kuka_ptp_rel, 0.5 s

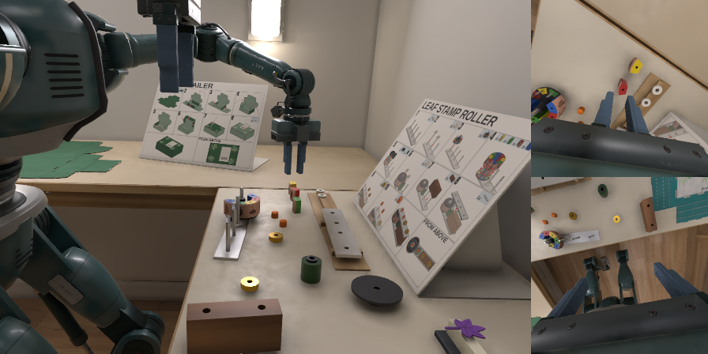R joints 125 46 -91 122 -57 97 -102, 318 -153 305, 0 0 -100, 0 -100 0, 110. L joints 102 39 -117 85 -78 72 -32, 525 234 84, 1 -1 -100, 96 28 0, 21. Torso joints 339. Base. Camera 410 -676 328, 5 96 -28, 100 -4 3

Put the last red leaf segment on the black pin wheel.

R: PTP_REL {A1 -0.02, A2 -0.05, A3 -0.01, A4 -0.05, A5 -0.01, A6 0.00, A7 0.00}
L: PTP_REL {A1 -1.07, A2 -0.20, A3 -0.14, A4 -1.17, A5 -0.33, A6 -0.71, A7 -1.19}
